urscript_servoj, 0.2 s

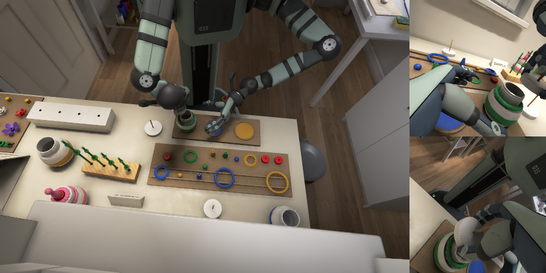R joints 136 -11 -22 103 -66 -61 -121, 374 -182 871, 1 0 -100, -92 39 -1, 47, tips 13 7 105, 20 68 105, 5 67 106, -9 36 47. L joints 78 33 58 119 -27 25 -35, 403 -93 823, -15 -94 -31, -99 16 0, 81, tips 13 16 100, 18 -95 101, 4 -95 102, -10 -96 99. Torso joints 622. Base. Camera 820 -210 1478, -45 13 -88, 23 97 2
servoj([2.3657, -0.1871, -0.3925, 1.7921, -1.1474, -1.0591, -2.1182]) # right
rq_move(106) # right
set_thumb([0.013, 0.007, 0.105]) # right
set_index([0.020, 0.068, 0.105]) # right
set_middle([0.005, 0.067, 0.106]) # right
set_ring([-0.009, 0.036, 0.047]) # right
servoj([1.3585, 0.5841, 1.0039, 2.0854, -0.4740, 0.4286, -0.6118]) # left
rq_move(0) # left
set_thumb([0.013, 0.016, 0.100]) # left
set_index([0.018, -0.095, 0.101]) # left
set_middle([0.004, -0.095, 0.102]) # left
set_ring([-0.010, -0.096, 0.099]) # left
set_torso([0.622])
set_base([0.000, 0.000, 0.0000])

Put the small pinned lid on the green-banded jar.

servoj([2.3446, -0.1817, -0.3424, 1.7477, -1.1423, -1.0571, -2.0640]) # right
rq_move(153) # right
set_thumb([0.015, 0.026, 0.102]) # right
set_index([0.019, 0.057, 0.104]) # right
set_middle([0.005, 0.059, 0.103]) # right
servoj([1.3603, 0.5834, 1.0033, 2.0837, -0.4723, 0.4292, -0.6136]) # left
set_index([0.018, -0.096, 0.100]) # left
set_middle([0.004, -0.096, 0.102]) # left
set_base([0.000, 0.000, 0.0005])
